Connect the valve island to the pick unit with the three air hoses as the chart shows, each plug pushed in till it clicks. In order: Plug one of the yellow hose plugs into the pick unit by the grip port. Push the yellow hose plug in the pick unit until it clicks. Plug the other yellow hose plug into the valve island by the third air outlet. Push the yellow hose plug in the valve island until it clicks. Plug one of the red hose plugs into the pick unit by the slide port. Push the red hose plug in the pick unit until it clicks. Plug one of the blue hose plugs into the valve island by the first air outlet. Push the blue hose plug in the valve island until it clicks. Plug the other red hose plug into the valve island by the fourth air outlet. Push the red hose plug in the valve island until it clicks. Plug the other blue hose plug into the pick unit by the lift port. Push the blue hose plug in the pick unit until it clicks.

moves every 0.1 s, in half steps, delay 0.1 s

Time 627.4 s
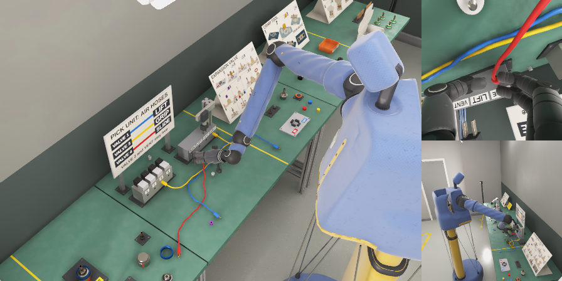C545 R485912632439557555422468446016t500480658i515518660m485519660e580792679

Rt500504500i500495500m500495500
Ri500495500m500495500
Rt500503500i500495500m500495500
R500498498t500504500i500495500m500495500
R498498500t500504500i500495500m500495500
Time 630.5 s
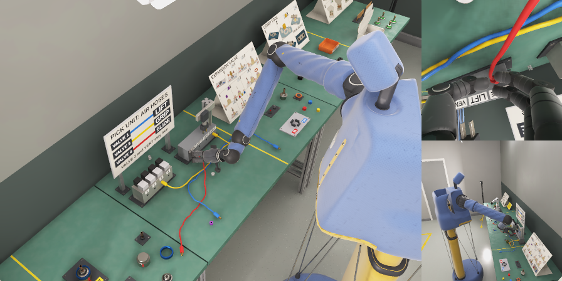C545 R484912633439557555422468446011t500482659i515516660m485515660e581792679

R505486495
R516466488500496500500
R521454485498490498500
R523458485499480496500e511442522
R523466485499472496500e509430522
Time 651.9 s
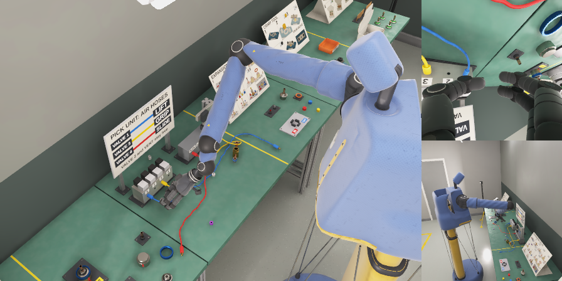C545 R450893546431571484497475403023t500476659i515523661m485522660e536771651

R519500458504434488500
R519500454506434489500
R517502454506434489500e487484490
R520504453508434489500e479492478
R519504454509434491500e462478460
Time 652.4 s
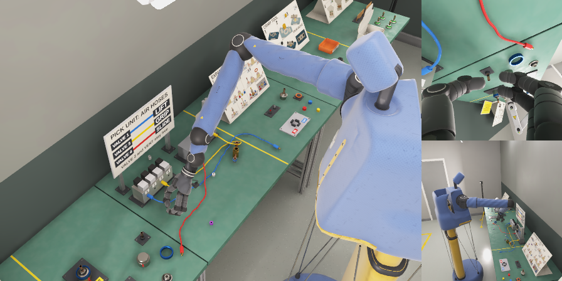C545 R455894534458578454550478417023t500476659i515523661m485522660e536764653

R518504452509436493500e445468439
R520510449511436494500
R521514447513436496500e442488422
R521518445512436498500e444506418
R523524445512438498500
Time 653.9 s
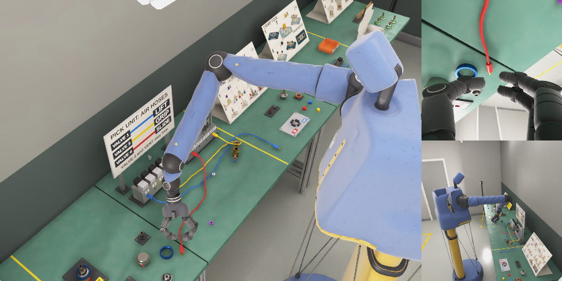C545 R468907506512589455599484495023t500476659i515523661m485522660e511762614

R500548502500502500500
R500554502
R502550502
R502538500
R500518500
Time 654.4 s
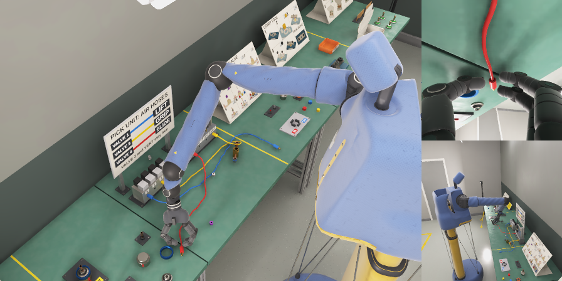C545 R468920507513588455598483495023t500476659i515523661m485522660e511771612

R502504498
R510502500i500499500
R520500499
R524500500
R524500500i500501501e511516518
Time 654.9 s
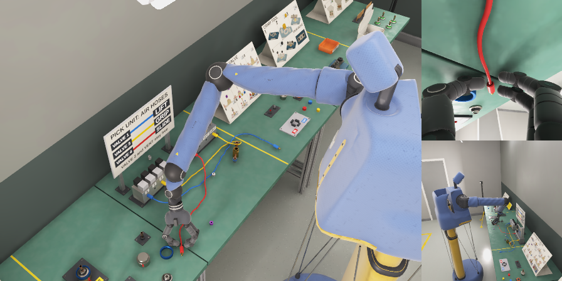C545 R470921508512589455599484494022t500477658i515521659m485522660e512773612

R524500500e513522520
R524500500e513522520
R524500500e512518516
R522498499i500502502e508508511
R514488498i500502501e503498507
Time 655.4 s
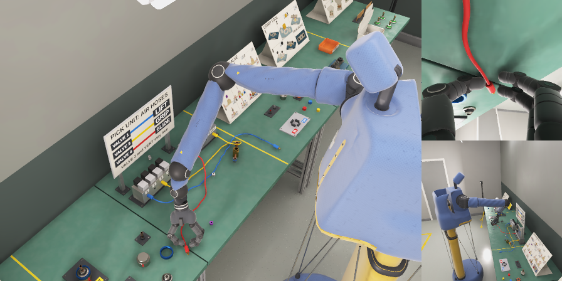C545 R475921508512589455599484494022t500477659i515521660m485522660e514776617

R507474497i500503501e499486506
R499458496i500501500e499474508
R492450497e497470506
R491452494i500499500e497472504
R493460495e498480502
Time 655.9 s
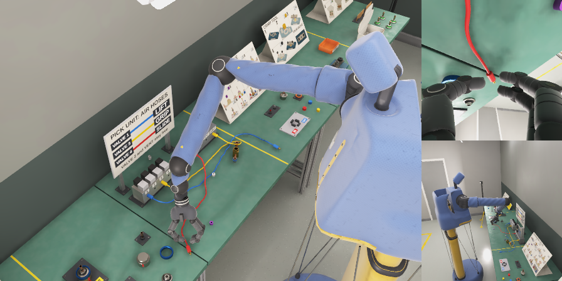C545 R475913508512589455599484494023t500476659i515523661m485522660e515771620

R495476495e500490500
Re500498498
hold
hold
R503510492500490500500
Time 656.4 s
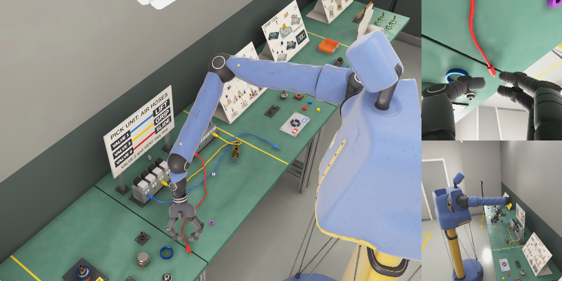C545 R474909507512589455598484494023t500476659i515522661m485522660e514768620

R504524486500478500500
R505536481500470500500
R503540480500468500500
R504540485500478500500
R504532486
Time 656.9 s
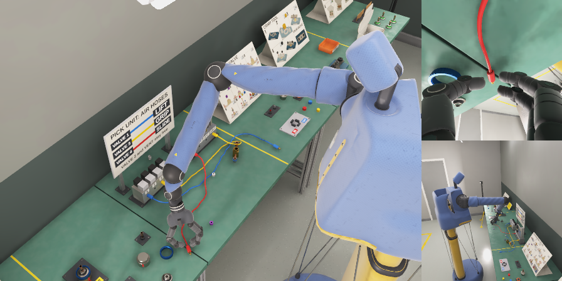C545 R475918504522588459597483516023t500476659i515522661m485522660e510770609

R505522495
R502514498
hold
R502506498502500500500i500499500
hold
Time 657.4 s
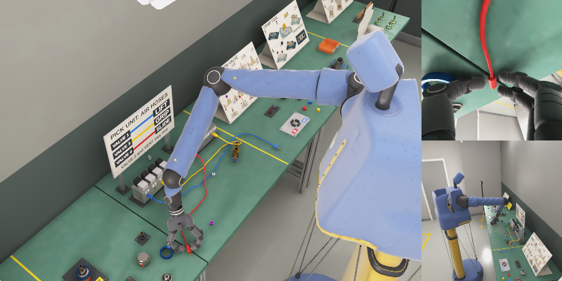C545 R476922503523588459597483518023t500477658i515523660m485522660e509774605

hold
R502504498t500504501i500496501m500495500
R502502498
Ri500496501m500495500
R502504498t500503500i500496501m500495500
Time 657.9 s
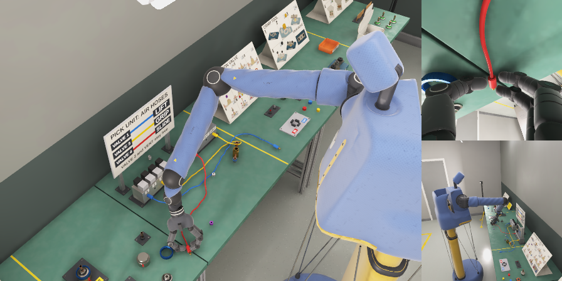C545 R476922503523589460597483518017t500481659i515521659m485518660e509774605

R500506498t500503500i500496501m500495500
Rt500503500i500496501m500495500
Rt500499500m500500499
Rt500498500i500496501
Ri500496501m500501499
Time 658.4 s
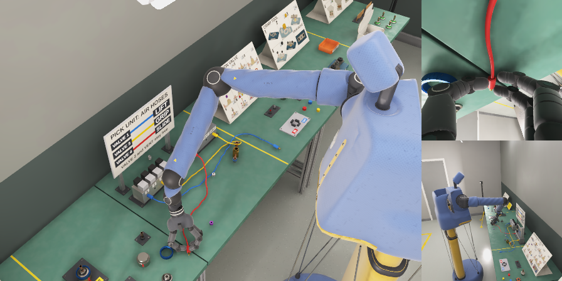C545 R476922503523589460597483518012t500483659i515520659m485514660e509774605

Rt500499500i500501501m500499500
Rt500507497i500495499m500494498
R500504498t500514493i500490496m500489495
R502500498t500518489i500485494m500485492
R502496498t500515490i500490495m500483490
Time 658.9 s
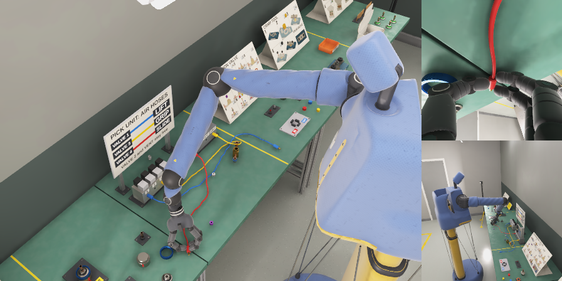C545 R476922503523589460597483518008t500485657i515516658m485515660e509774605

R502492498t500516490i500489496m500482490e498494500
R502486498t500517490i500488495
R500470500t500514492i500490496m500485492
R499458506t500512493i500492496m500486493
R495450517t500512493i500491496m500485493
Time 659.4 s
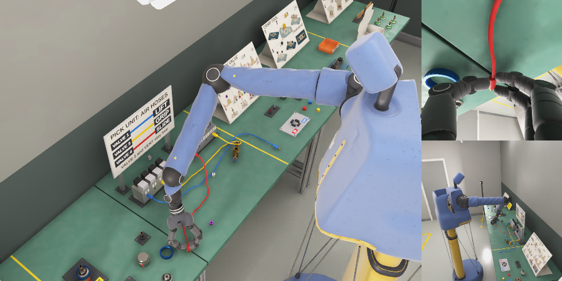C545 R475918504523589459597483518007t500485658i515515659m485515661e509771606

R494450525
R495468519t500514492i500490495m500484492
R499488504t500513492i500491495m500485492
R502498498
hold
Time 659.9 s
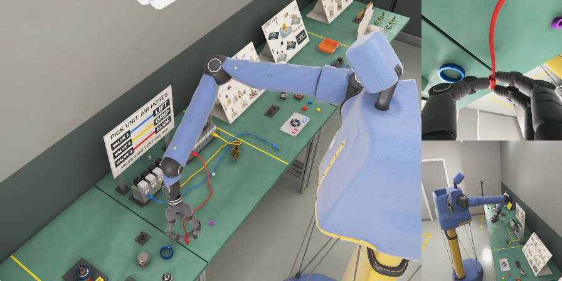C545 R474910508523589459597484518007t500485658i515515660m485515662e510764611

R502494498
R508470499
R516442503
R523416508e513440532
R529400511t500514491i500490494m500484491e512428536
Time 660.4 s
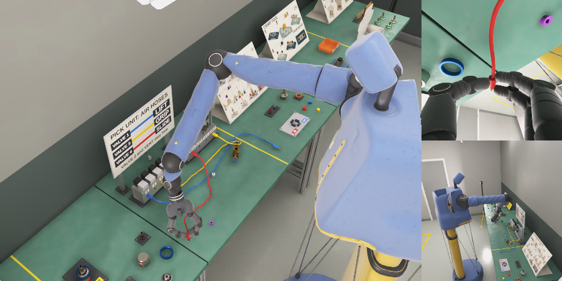C545 R476901509522589459597484518007t500485658i515515660m485515662e511760614

R530392515e519428544
R532392517t500516490i500489493m500483490e524430542
R533392521t500518489i500487493m500481490e528428543
R535392524t500519488i500487492m500481489e533430548
R538396530i500486492m500480489e539434551
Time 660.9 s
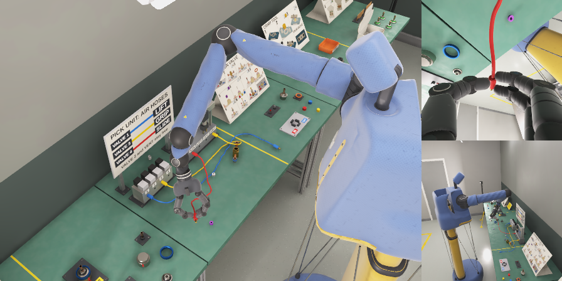C545 R485873514522589459597484517007t500486659i515515660m485515662e517739627

R537398534e542434551
R540400541e548436552
R541404545e554440555
R544410552e560444556
R545414558e566446559
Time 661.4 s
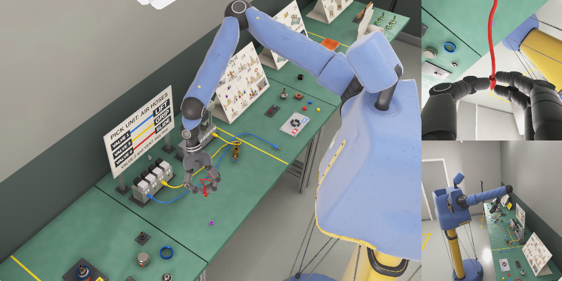C545 R495846526522589459597484517006t500486659i515515660m485515662e530721642

R545420564e571452562
R546426570e577454561
R548436579
R547444584500502498500
R546458590501518496500
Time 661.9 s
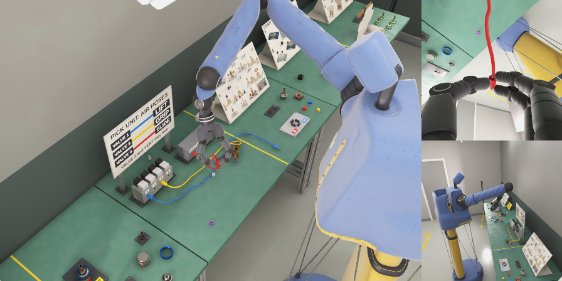C545 R508827546521589459597485517006t500486659i515515660m485515662e551707659

R544472594501534496500e622510586
R542488596501544496500e629522581
R538500591501548496500
R531514586501550496500
R525522583501552496500
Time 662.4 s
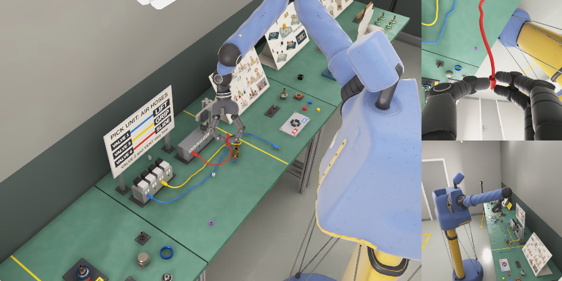C545 R518823572507588453597482481006t500486659i515515660m485515662e585711682

R518534578501552496500e614554548
R515542569501552496500e605566541
R509548560501552496500e590578533
R504550553500550498500
R501534535502534500500
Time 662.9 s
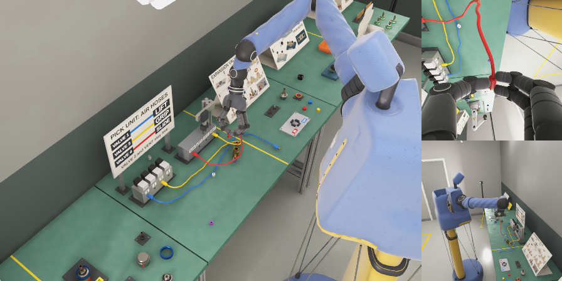C545 R521834592487587453575478438006t500486659i515515660m485515662e614729695

R500512510502514500500
R501500496
Rt500515490i500489493m500482490
Rt500514491i500490494m500484491
hold
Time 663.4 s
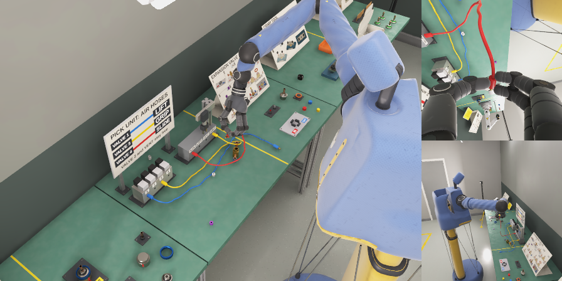C545 R521838595482588455568478430006t500486659i515515660m485515662e620733697

R502502500500504500500
R496528514500524500500
R489556529500546498500
R487570532498556498500t500515491m500483491
R480572523498558500500t500516490i500488493m500482490e512534504
